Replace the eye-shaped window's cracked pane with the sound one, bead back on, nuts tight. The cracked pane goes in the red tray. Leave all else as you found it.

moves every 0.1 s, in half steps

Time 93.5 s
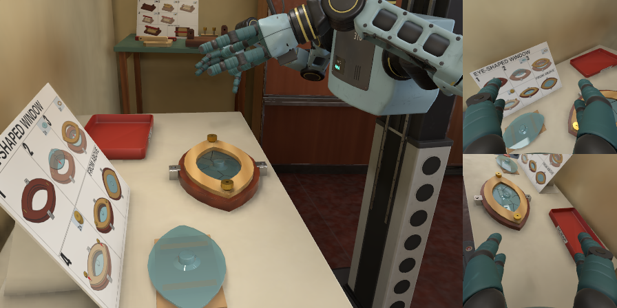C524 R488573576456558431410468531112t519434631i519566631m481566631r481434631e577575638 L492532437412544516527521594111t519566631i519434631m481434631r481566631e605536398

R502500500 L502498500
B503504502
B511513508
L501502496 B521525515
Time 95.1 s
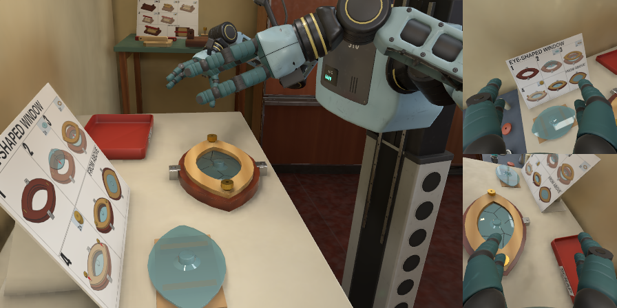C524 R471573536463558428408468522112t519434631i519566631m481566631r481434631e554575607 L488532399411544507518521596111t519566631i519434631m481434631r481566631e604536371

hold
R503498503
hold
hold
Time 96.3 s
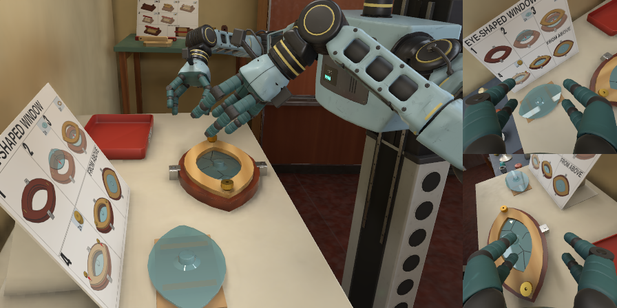C524 R471579518488568428404511526071t519458631i519544631m481544631r481456631e530555612 L490553417428569505534528590071t519543631i519455631m481455631r481545631e584550372

R514524465528516454500t500512500i500489500m500489500r500511500 L512574567486514466500t500489500i500511500m500511500r500489500
R521520473537520459500t500512500i500488500m500488500r500512500 L512580571485516463500t500488500i500511500m500511500r500489500
R527516483548526463500t500512500i500488500m500488500r500512500 L510588579484518459500t500488500i500512500m500512500r500488500
R530510504555534468500t500505500i500488500m500488500r500512500 L510592585485520455500t500489500i500512500m500512500r500488500
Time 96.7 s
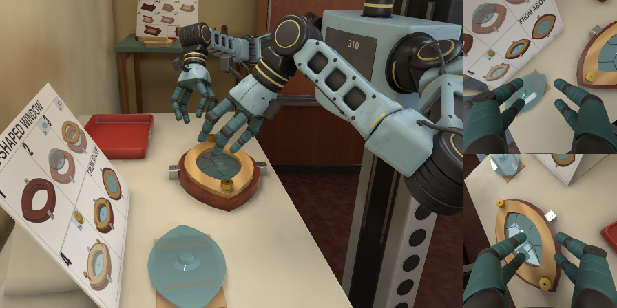C524 R474584514501585448415528544040t519474631i519530631m481530631r481470631e517558604 L492569430448585504550527582042t519527631i519469632m481469632r481531632e570555377

R532504523559540473500t500505500i500495500m500495500r500505500e448496460 L509588589485522455500t500494500i500511500m500511500r500493500
R536506544557544481500t500503500i500494500m500494500r500506500 L512578592486522453500t500496500i500506500m500506500r500494500e406504555
R540510557557546487500t500509498i500488497m500488497r500512497 L512570592488524454500t500496499i500504499m500504499r500495499e409478552
R540520564551544494500t500502500i500497500m500497500r500503500 L512560590490524454500t500499500e413464553
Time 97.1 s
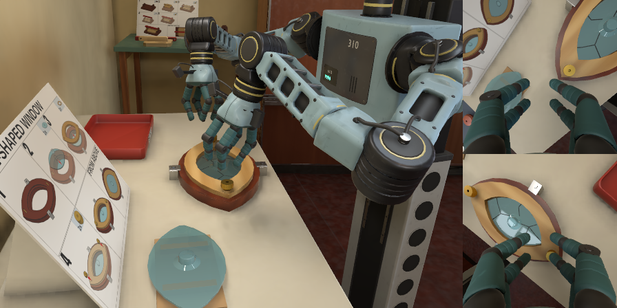C524 R479586520502597474431520569029t519478631i519523631m481523631r481477631e511557599 L494582444470595502565519574028t519522631i519477631m481477631r481524631e553557386

R539526561546540496500i500499500m500499500r500501500 L511552588492524455500r500498500e419458555
R532526550534532499500 L509540575494520460500e429460555
R525520538525524500500 L508528559498516468500t500501500e446472550
R518512523515516501500 L506516540501512479500e465480535
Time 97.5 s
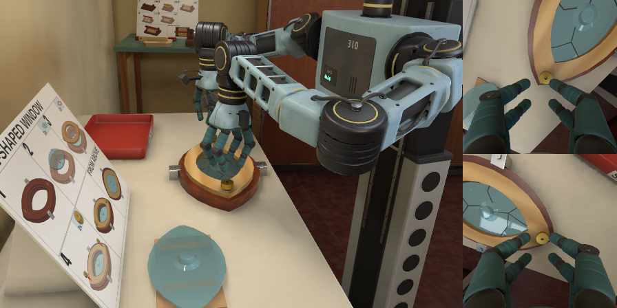C524 R485590530500600497448503585027t519478631i519521631m481521631r481479631e511556600 L496591459497600499577503564027t519522631i519478631m481478631r481522631e541550396

R513506513508508501500 L503508522502508488500e480488521
R509504505504504499500 L503502509e491490510
hold
R503500499
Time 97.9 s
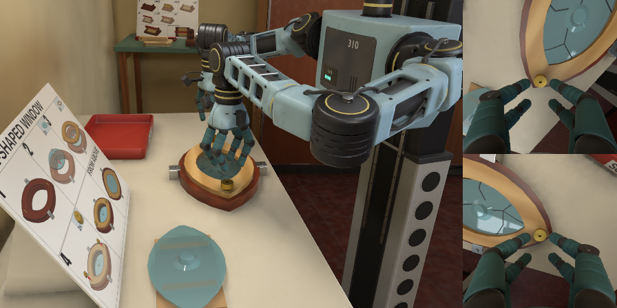C524 R486591532500600500451500587027t519478631i519522631m481522631r481478631e512555601 L496591461500600500579500562027t519522631i519478631m481478631r481522631e538549398

L503500499
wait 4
R504498499 L503498497
hold
hold
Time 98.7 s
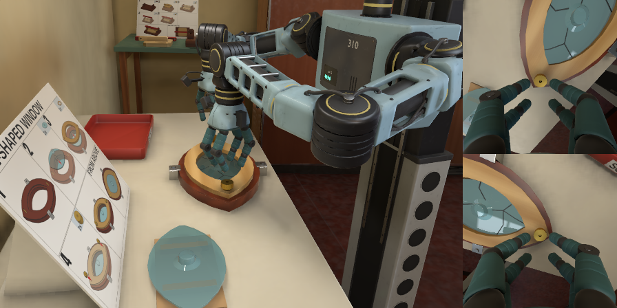C524 R486591532500600500450500587027t519478631i519522631m481522631r481478631e512555601 L496591460500600500579500562027t519522631i519478631m481478631r481522631e538549398

L504498499
R503498499
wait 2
R503504499500508500500t500503499i500495499m500495499r500505499 L503504499500516500500t500499499r500498499
R503512499500518500500t500512496i500482494m500482494r500518494 L503508499500538500500t500490497i500514496m500514496r500484495
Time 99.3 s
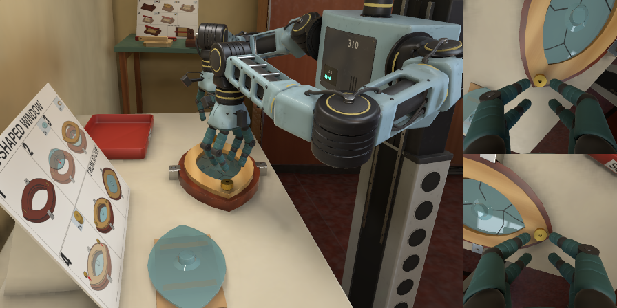C524 R486591532501600500451500587026t519479631i519521631m481521631r481479631e512556601 L496591461500600500580500560027t519522631i519478631m481478631r481522631e538549398

R503522499500534500500t500507498i500490497m500490497r500510497 L503516499500568500500t500497500i500503501m500503501r500497500
R503530499500544500500t500515495i500478491m500478491r500522491 L502522501500592500500t500488496i500518494m500518494r500482493
R504532499501548503500t500494502i500508503m500508503r500492503 L502526501500608500500t500503502i500496502m500496502r500505502
R504532499501546503500t500493503 L503526499500614500500t500503501
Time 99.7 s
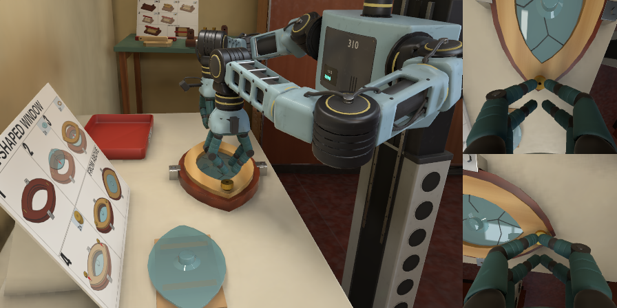C524 R486595531501600500469501595000t519491628i519505626m481506626r481494626e513557601 L496594461500600500597500525009t519514629i519489629m481489629r481511628e539549398

R503528499499538502500i500514505 L503528499500612500500
R503526499500530500500m500507502r500493502 L503528499500604500500
R503524499500522500500 L502530501500594500500
R503522499500518500500 L503530499500582500500
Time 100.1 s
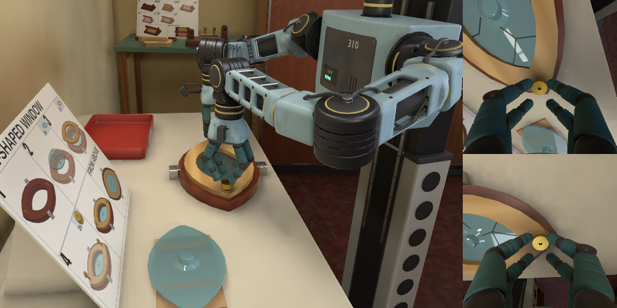C524 R486601531500600500492500600021t519481631i519518631m481518631r481482631e514558601 L496600461500600499590500456021t519519631i519482631m481482631r481518631e539549398

R503520499500516500500 L503528499500566500500
R502516501500514500500 L503522499500552500500
R502512501 L503514499500534500500
R502506501499506502500 L502508501502520501500
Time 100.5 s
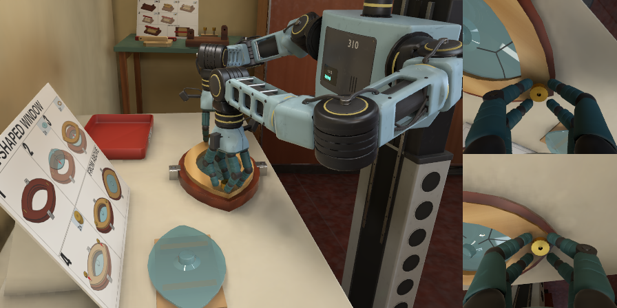C524 R486604532501600500500500600021t519481631i519518631m481519631r481481631e515559602 L496604461500600499569499428021t519519631i519481631m481481631r481519631e539550398

R503502499
hold
hold
Rt500505500i500495500m500495500r500505500 Lt500496500i500505500m500505500r500495500
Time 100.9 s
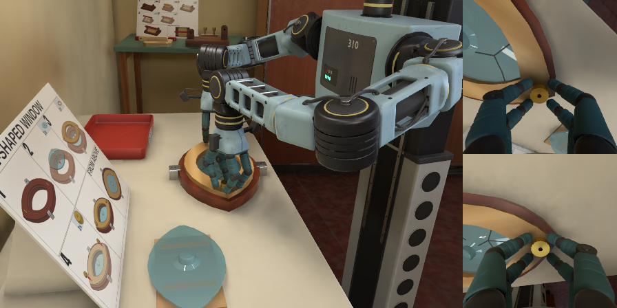C524 R486604531500600500502500600021t519481631i519518631m481519631r481481631e515559602 L496605461500600500567500425021t519519631i519481631m481481631r481519631e539550397

hold
Rt500506500 Lt500496500i500505500m500505500r500495500
Rt500506500i500495500m500495500r500505500 Lt500496500i500505500m500505500r500495500
Rt500506500i500495500m500495500r500505500 Lt500496500i500505500m500505500r500495500
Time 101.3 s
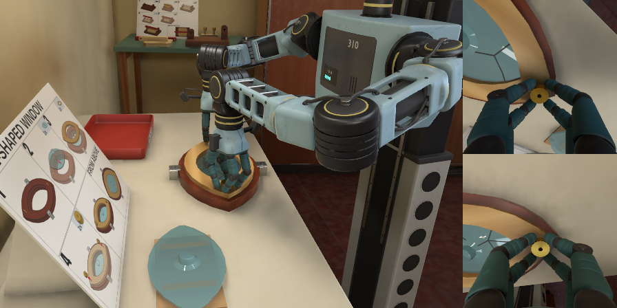C524 R486604531500600500502500600009t519488631i519513631m481513631r481487631e515559602 L496605461500600500567500425010t519514631i519487631m481487631r481513631e539550397

Rt500506500i500495500m500495500r500505500 Lt500496500i500505500m500505500r500495500
Rt500501500i500501500m500495500r500505500 Lt500496500i500505500m500505500r500495500
Rm500495500r500505500 Lt500496500i500506500m500505500r500495500
Rm500495500r500505500 Lt500496500i500506500m500506500r500495500
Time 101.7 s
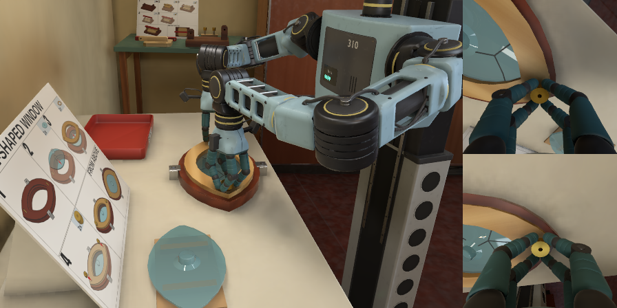C524 R486604531500600500502500600007t519490632i519513631m481508631r481492631e515559602 L496605461500600500567500426002t519509631i519491632m481491632r481508632e539550397

Rt500505498i500494498m500496498r500504498 Lt500495500
Rt500511496i500484494m500488494r500512494 Lt500498500i500504499m500503499r500497499
Rt500514493i500480491m500483490r500516490 Lt500493497i500514494m500513494r500487494
Rt500513494i500482492m500483491r500516491 Lt500486493i500524487m500523488r500478488
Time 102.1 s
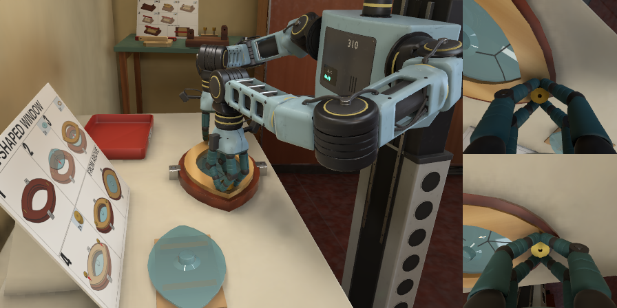C524 R486605532500600500502500600000t519495630i519508630m481506630r481495630e515559602 L496605461500600500567500426000t519507631i519493632m481493632r481506632e539550397

Rt499512494i500482491m500481490r500518490 Lt500482490i500529482m500528483r500472483
R504496499500492500500t499509496i500485493m500484492r500515492 L503498497500492500500
R504496499500454500500t499510495i500483492m500483491r500516491 L503498497500454500500t499485492i500527483
R504496499500410500500t499512494i500481490m500481489r500519489 L503498497500410500500r500474484
